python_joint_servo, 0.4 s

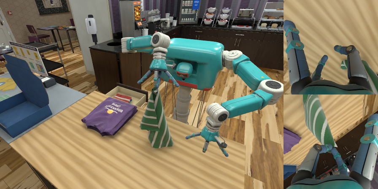R joints 101 32 -63 82 -100 87 -118, 542 -11 1223, 45 16 -88, 87 13 47, 0, tips 0 -4 121, 96 0 108, 0 9 122, -95 0 110. L joints 68 52 -70 85 -101 77 45, 540 269 943, 12 -1 -99, 99 -3 12, 27, tips 0 21 123, 95 0 110, 0 -20 123, -96 0 108. Torso joints 510. Base. Camera 1112 254 1590, -71 -44 -55, -51 86 -2
right.servo_j([1.770, 0.552, -1.095, 1.429, -1.746, 1.523, -2.058])
right.gripper.move(0.000)
right.move_thumb(0.000, -0.004, 0.121)
right.move_index(0.096, 0.000, 0.108)
right.move_middle(0.000, 0.009, 0.122)
right.move_ring(-0.095, 0.000, 0.110)
left.servo_j([1.191, 0.916, -1.222, 1.490, -1.764, 1.349, 0.785])
left.gripper.move(0.027)
left.move_thumb(0.000, 0.021, 0.123)
left.move_index(0.095, 0.000, 0.110)
left.move_middle(0.000, -0.020, 0.123)
left.move_ring(-0.096, 0.000, 0.108)
torso.move(0.510)
base.move(0.000, 0.000, 0.000)

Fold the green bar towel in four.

right.servo_j([1.720, 0.566, -1.116, 1.342, -1.771, 1.486, -2.026])
right.move_thumb(0.000, 0.001, 0.119)
right.move_index(0.096, 0.000, 0.109)
right.move_middle(0.000, -0.001, 0.117)
right.move_ring(-0.097, 0.000, 0.109)
left.servo_j([1.185, 0.952, -1.231, 1.561, -1.735, 1.377, 0.659])
left.move_index(0.097, 0.000, 0.108)
